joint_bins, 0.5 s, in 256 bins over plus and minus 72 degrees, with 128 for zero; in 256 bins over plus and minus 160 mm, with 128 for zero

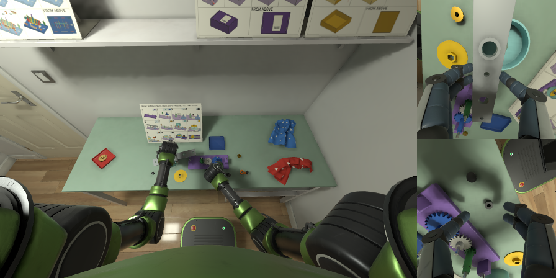R joints -35 -4 84 -39 -63 -107, 426 -50 849, 1 0 -100, -91 41 0, 59, tips 0 -39 146, 12 38 147, -12 37 147. L joints -3 1 88 -16 -52 -155, 534 222 901, -1 0 -100, 96 29 -1, 42, tips 0 30 145, 12 -30 147, -12 -30 146. Torso joints 803. Base. Head 0 57. Camera 102 0 1795, 54 0 -84, 0 -100 0

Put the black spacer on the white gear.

128 128 128 128 128 128 71 128 134 128 128 122 128 128 122 128 128 128 128 128 128 128 56 128 128 128 128 128 128 128 128 128 128 128 128 128 128 128
